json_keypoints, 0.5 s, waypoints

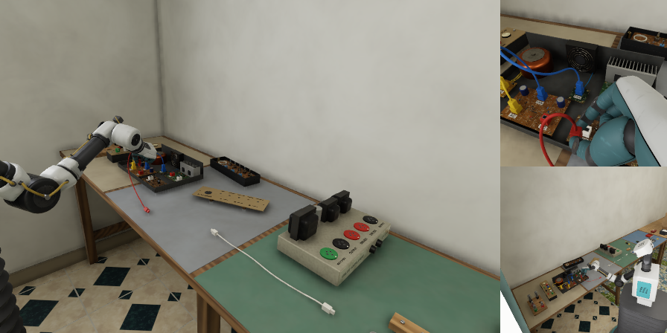R 662 -152 118, 21 56 -80, 93 -36 0, 1, tips 16 35 124, 16 56 125, 7 45 63, -10 43 56, -22 42 51. Base. Camera -202 -930 522, 89 30 -35, 34 -94 5
{"arm": {"points": [636.8, -220.0, 213.5, 652.7, -148.8, 117.7, 672.3, -156.2, 117.7], "thumb": [15.5, 34.8, 123.8], "index": [16.4, 56.5, 125.2], "middle": [6.8, 45.1, 62.9], "ring": [-10.0, 42.9, 55.8], "little": [-21.8, 41.9, 50.5]}, "base": [0.0, 0.0, 0.000]}

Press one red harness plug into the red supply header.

{"arm": {"points": [694.3, -176.7, 175.6, 717.5, -107.5, 79.8, 735.7, -116.9, 79.6], "thumb": [17.6, 47.1, 119.7], "index": [18.6, 42.3, 119.6], "ring": [-10.1, 43.2, 55.7], "little": [-20.7, 40.2, 52.0]}, "base": [0.4, -0.1, 0.000]}
